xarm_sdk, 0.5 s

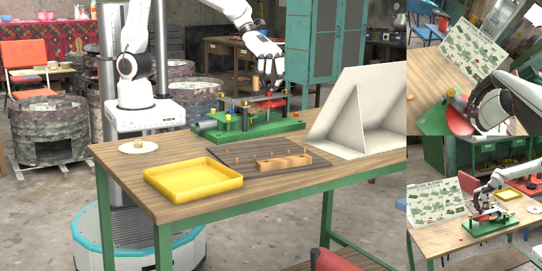R 524 381 131, -2 3 -100, 95 32 -1, 21, tips 22 44 176, 33 87 178, 9 86 178, -14 57 89, -30 56 81. Base. Camera 1936 -417 440, -89 34 -29, 36 93 -1
arm.set_servo_cartesian([523.7, 381.4, 130.9, -179.6, -2.2, 108.4])
arm.set_gripper_position(133)
arm.move_thumb(21.8, 43.9, 176.3)
arm.move_index(32.8, 86.8, 177.9)
arm.move_middle(9.3, 86.5, 178.0)
arm.move_ring(-13.7, 56.8, 89.0)
arm.move_little(-29.8, 56.1, 80.6)
base.move(0.0, 0.0, 0.0)

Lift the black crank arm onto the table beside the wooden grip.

arm.set_servo_cartesian([525.0, 383.4, 157.5, -179.7, 0.6, 108.4])
arm.set_gripper_position(41)
arm.move_thumb(25.8, 84.9, 159.3)
arm.move_index(30.1, 66.6, 169.8)
arm.move_middle(8.0, 65.3, 167.6)
arm.move_ring(-13.6, 57.8, 82.2)
arm.move_little(-29.6, 57.7, 75.1)
